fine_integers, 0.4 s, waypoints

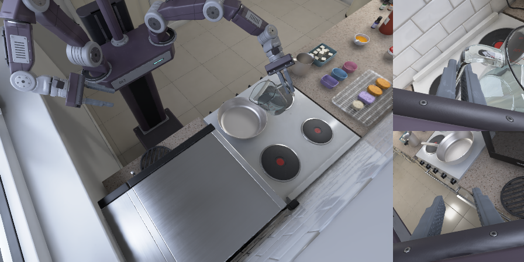R 326 -204 360, 36 72 -59, 75 -60 -28, 45. L 695 444 245, 85 -18 -49, -48 -63 -61, 10. Camera 951 -211 998, -41 25 -88, 60 80 -6
32602,-20424,35968,-21959,-8797,-8900,4518,69469,44446,24533,-21966,11753,-14032,968

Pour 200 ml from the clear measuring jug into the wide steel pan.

32578,-20425,35971,-21949,-8791,-8906,4518,69411,44196,24694,-22041,11730,-14081,0
